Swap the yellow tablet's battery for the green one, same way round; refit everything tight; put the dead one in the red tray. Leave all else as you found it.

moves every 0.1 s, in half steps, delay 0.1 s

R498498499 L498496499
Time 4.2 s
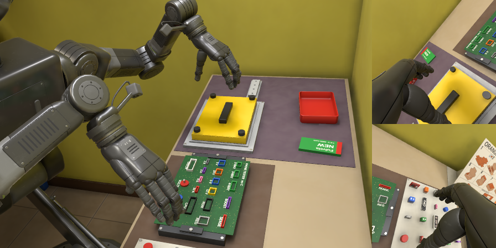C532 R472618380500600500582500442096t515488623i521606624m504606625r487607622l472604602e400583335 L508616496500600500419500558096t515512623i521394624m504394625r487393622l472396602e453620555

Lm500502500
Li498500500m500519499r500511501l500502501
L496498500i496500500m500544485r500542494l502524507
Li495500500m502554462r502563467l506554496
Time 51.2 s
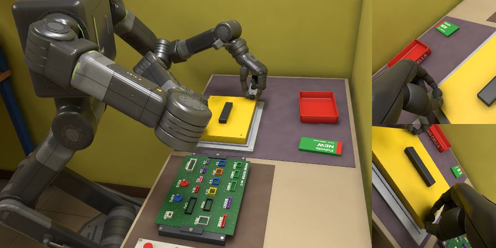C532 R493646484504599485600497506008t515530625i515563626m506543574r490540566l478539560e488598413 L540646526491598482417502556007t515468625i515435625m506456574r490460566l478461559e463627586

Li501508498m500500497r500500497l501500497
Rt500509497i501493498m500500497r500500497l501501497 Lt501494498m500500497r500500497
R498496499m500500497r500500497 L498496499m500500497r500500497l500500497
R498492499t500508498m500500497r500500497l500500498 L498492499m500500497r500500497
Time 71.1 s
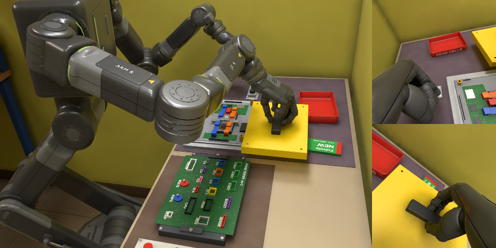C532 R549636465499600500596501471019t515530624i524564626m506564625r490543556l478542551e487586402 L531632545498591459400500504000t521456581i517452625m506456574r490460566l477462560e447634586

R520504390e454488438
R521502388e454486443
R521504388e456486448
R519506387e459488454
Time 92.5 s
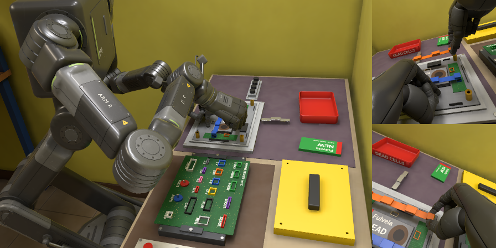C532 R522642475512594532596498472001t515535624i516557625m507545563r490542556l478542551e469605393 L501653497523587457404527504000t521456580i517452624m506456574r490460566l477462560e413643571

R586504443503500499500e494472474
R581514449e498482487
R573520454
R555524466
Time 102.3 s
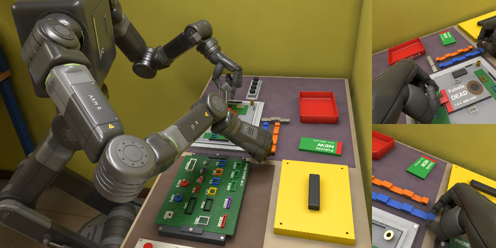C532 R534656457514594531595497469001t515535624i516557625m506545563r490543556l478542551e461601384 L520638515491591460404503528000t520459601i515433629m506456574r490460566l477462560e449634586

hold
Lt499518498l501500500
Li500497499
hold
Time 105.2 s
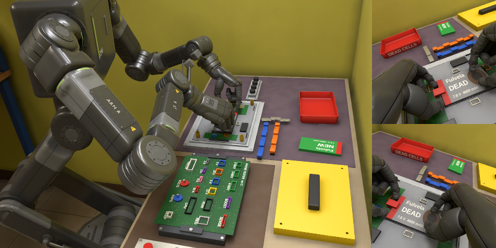C532 R512650492515591539596497471008t516531624i515565626m507543574r490540566l479539560e468615403 L519651515491591460404503528016t515475625i516432625m506457574r490460566l479461560e442636586

Rt498497501
hold
Rt497496502
hold
Ri500500499 L504500500
Rt496495501 L506500501
Rt495494501
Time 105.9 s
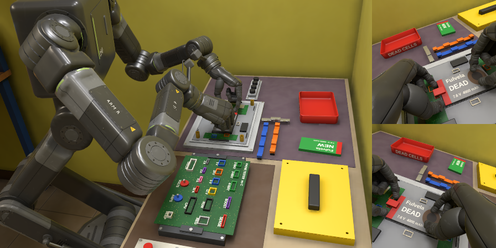C532 R512650492514591540596498472007t517531624i515564625m507543574r490540566l479539560e468615402 L519651515491591460404503528016t515475625i516432625m506457574r490460566l479461560e442636586

Ri500500501
Rt495493501
Rt494493501
Lt500497500i499502500
Rt494493501 Lt500494500i500505500
Lt500494500i500505500
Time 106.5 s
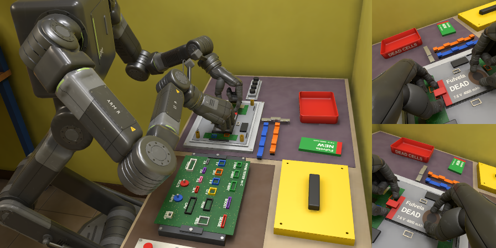C532 R513650492514591540596498471008t517530624i515564626m507543574r490540566l479539560e468615402 L520651516491591460404503528014t515473625i515432626m506457574r490460566l479461560e443636586

Rt493492501 Lt500495500i500506500
Ri500501499 Lt500495500i500505500
Lt500495500i501506500
Rt493492501 Lt500499500i501506500
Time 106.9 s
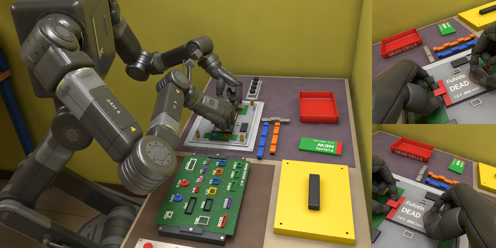C532 R513650492514591540596498471009t516530624i515564625m507543574r490540566l479539560e468615402 L520651516491591460404503528004t515467625i515439626m506457574r490460566l479461560e443636586

R500522500t492491501 Lt500497499i500503499
Lt501487496i502511496m500500498r500500498l500500498
Ri500500501 Lt502478492i503519492m500500497r500500497l501500497
Lt502474490i504523490m500500497r500500497
Rt492491501 Lt502475490m500500497r500500497l501499497
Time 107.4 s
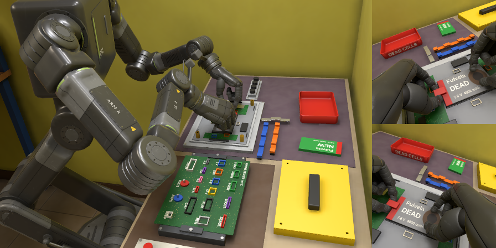C532 R513650492514591540596498471010t516530624i515565625m507543574r490540566l479539560e468615402 L520651516491591460404503528001t515465624i516442625m506456572r490460564l479461558e442636586

L504496500i504523490m500500497r500500497
L504492500m500500497r500500497l500500498
Rt492491502 L503490499m500500497r500500497l500500498
L503484499
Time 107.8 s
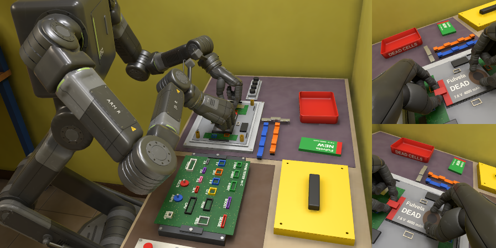C532 R513650492514591540596498471010t516529624i515565626m507543574r490540566l479539560e468615402 L520651516491591461404503528001t515465624i518442626m506456568r490460560l479460555e443636586

L503486499t504476490i502523489m500500497r500499497l500499498
Rt491490501 L502486501
L502486501t507476490m500500497l500499498
L502486501
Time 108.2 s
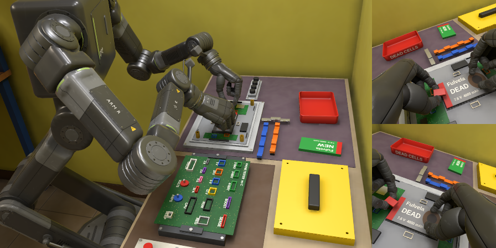C532 R513649492514591540596498471009t515530625i515565626m507543574r490540566l479539560e468615402 L520647516491591460404503528000t513464624i516442625m507456565r490459557l478459552e444635586

L503486499t507476490i504523490m500499498r499499499l500499499
Rt491490500 L503490499
hold
Rt491490500 Lt503476490r500498499
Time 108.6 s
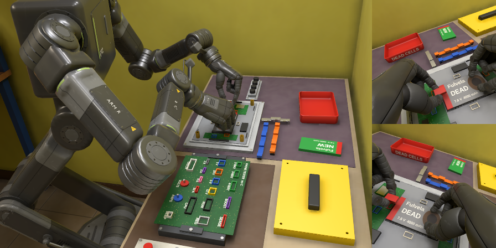C532 R513649492514591540596498471010t515529624i515565626m507543574r490540566l479539560e468615402 L520645516491591460404503528001t517464624i516442625m507455563r490459556l478458551e445635586

hold
Rt491490501
R498518499 L501498503t501480493i504520492
R498510499 L500490509500498500500t500484494i503517493
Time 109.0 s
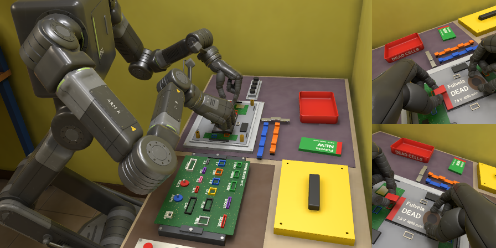C532 R513649492514591540596498471010t515529624i515565626m507543574r490540566l479539560e468615402 L520645516491591460404503528001t517464624i516442626m507455563r490457556l478458551e445635586

R497500501495500502500 L497482526499490502500t500486495i501515494
R496484503489500503500 L493480553499480502500t502487496i499514495
R499472506480500507500e540484531 L487480577501472503500t503488497i501512496
R504468509470500509500t502501500e554476551 L484484592501466503500t502489496i501511496
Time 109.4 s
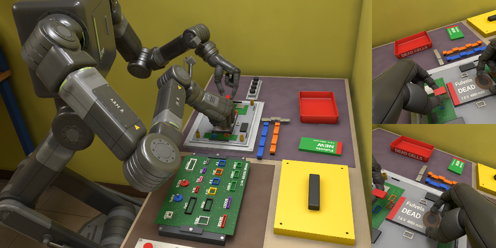C532 R513648492512593535596499471018t507521625i515565626m507543574r490540566l479539560e470615404 L519642523494591459402502519002t516465624i516441626m507455563r490457556l478458551e443635589

R505472512464500512500t507507500 L484486596501464503500t502489497
R504476514460500515500t507508500 L485488597501464503500t501490497i502510497
R502480513463500514500t505506499 L487490586501468503500
R502486508474500511500t502503499 L490494563501476503500
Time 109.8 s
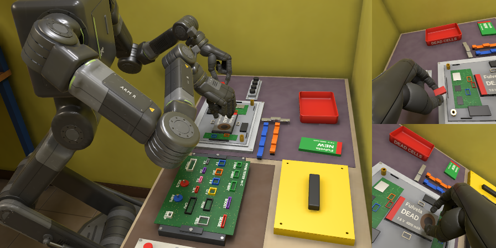C532 R513643494504599510596500471012t514527625i515565626m507543574r490540566l479539560e481611416 L516639543503591459400500494002t517465625i516441626m507455563r490457556l478458551e432632597

R503492504484500505500 L494496536502484501500i501510497
R503494499492500502500 L497496514t500490497
R499498497 L499498502500498500500
hold
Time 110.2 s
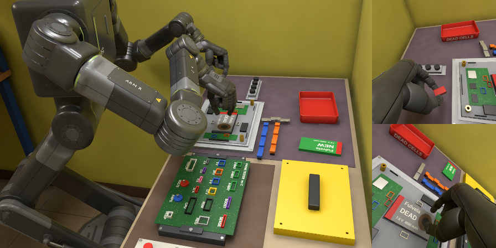C532 R513641494500600500596500471010t515529624i515565626m507543574r490540566l479539560e485608424 L515638550506591460401500484002t516465625i516441626m507455563r490457556l478458551e427631600

Lt501491497
hold
hold
L497498496
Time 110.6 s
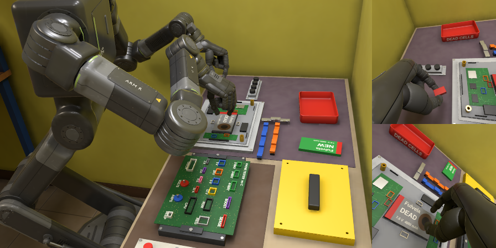C532 R513641494500600500596500471010t515529624i515565626m507543574r490540566l479539560e485608424 L515638550506591459401500484002t516465624i516441626m507455563r490457556l478458551e427631600

R497498496 L496498495
hold
hold
hold
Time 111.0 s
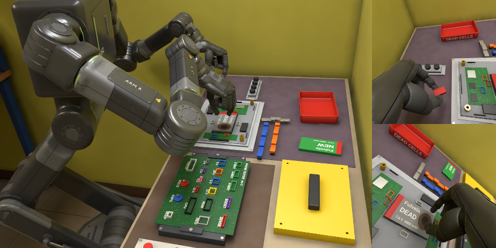C532 R513641494500600500596500471010t515529624i515565626m507543574r490540566l479539560e485608424 L515638549506591459401500484002t516466624i516441626m507455563r490457556l478458551e427631600

hold
Rt500494502i500508502m499500507
Rt500480502i501522502m498505525
Rt500468500i504532499m498529544
Rt500467497i507529497m502552540
Ri505519497m503552523
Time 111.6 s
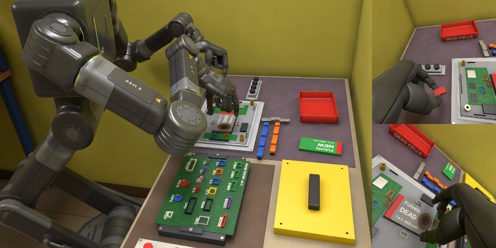C532 R513641494500600500596500471057t515503626i520593627m506559613r490540566l479539560e485608424 L515638549506591459401500484002t516466624i516441626m507455563r490457556l478458551e427631600

Rm500535505
Rm500516500
hold
hold
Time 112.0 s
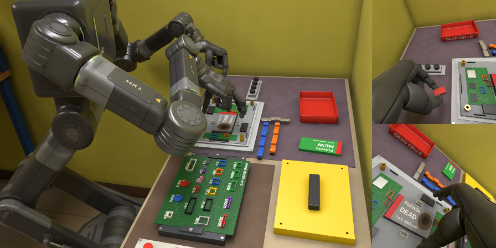C532 R513641494500600500596500471096t515488623i524604625m507605625r490540566l479539560e485608424 L515638550506591459401500484002t516466624i516441626m507455563r490457556l478458551e427631600

hold
R498504499t500509501i500496500m500495500
R500512500t500511501i500490500m500489500
R500520500t500513501i500491500m500488500
R500524500t500505500i500494499m500489500
